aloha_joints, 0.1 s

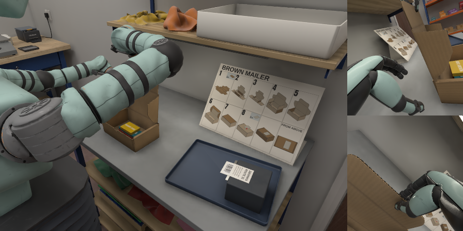R joints 108 37 -80 90 98 -98 114, 571 -3 1050, 0 0 -100, 100 -10 0, 0, tips 13 32 104, 19 41 105, 1 42 105. L joints 59 40 -27 52 141 -94 -20, 592 186 912, -27 -50 -82, -50 80 -32, 59, tips 12 -4 104, 18 -75 105, 4 -76 105. Torso joints 226. Base. Camera -60 -647 1415, 66 53 -52, 62 -78 -1
[1.027, 0.707, -0.471, 0.916, 2.465, -1.645, -0.349, 0.73, 0.012, -0.004, 0.104, 0.018, -0.075, 0.105, 0.004, -0.076, 0.105, 1.892, 0.648, -1.394, 1.564, 1.706, -1.714, 1.991, 0.00, 0.013, 0.032, 0.104, 0.019, 0.041, 0.105, 0.001, 0.042, 0.105, 0.226, 0.000, 0.000, 0.000]

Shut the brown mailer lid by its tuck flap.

[1.099, 0.644, -0.507, 0.783, 2.455, -1.759, -0.443, 0.81, 0.012, -0.001, 0.104, 0.018, -0.078, 0.105, 0.004, -0.078, 0.105, 1.893, 0.648, -1.394, 1.564, 1.708, -1.715, 1.992, 0.01, 0.019, 0.059, 0.090, 0.015, 0.024, 0.096, 0.004, 0.034, 0.101, 0.226, 0.000, 0.000, 0.000]
